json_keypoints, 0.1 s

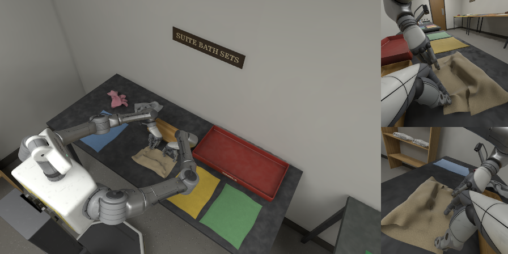R 629 -112 27, -31 -2 -95, 1 100 -3, 38, tips 12 13 134, 16 88 135, 7 47 80, -11 43 72. L 638 38 17, -45 5 -89, 3 100 4, 0, tips 17 -41 136, 18 -56 136, 7 -48 68, -11 -47 60. Base. Camera -98 -641 1433, 56 30 -77, 53 -85 6
{"right": {"points": [666.0, -109.5, 141.2, 628.9, -141.2, 27.7, 629.7, -82.8, 26.2], "thumb": [12.4, 13.2, 134.3], "index": [16.4, 88.4, 135.3], "middle": [6.5, 47.2, 80.5], "ring": [-10.9, 43.4, 71.6]}, "left": {"points": [692.5, 32.8, 123.6, 638.8, 48.3, 17.0, 638.2, 28.3, 16.3], "thumb": [16.8, -41.1, 136.2], "index": [17.9, -55.6, 135.7], "middle": [7.0, -48.4, 68.1], "ring": [-11.0, -46.8, 60.2]}, "base": [0.0, 0.0, 0.000]}

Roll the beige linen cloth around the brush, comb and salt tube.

{"right": {"points": [666.8, -109.7, 132.3, 629.7, -141.6, 18.8, 630.5, -82.7, 17.3], "thumb": [12.2, 13.1, 134.3], "index": [16.4, 89.1, 135.7], "middle": [6.5, 47.1, 80.6], "ring": [-10.9, 43.4, 71.7]}, "left": {"points": [691.3, 33.0, 118.6, 637.5, 47.8, 11.9, 636.9, 27.8, 11.3], "thumb": [20.8, -70.8, 124.3], "index": [22.7, -31.4, 124.3], "middle": [7.0, -47.9, 68.5], "ring": [-10.9, -46.5, 60.2]}, "base": [0.0, -0.1, 0.000]}
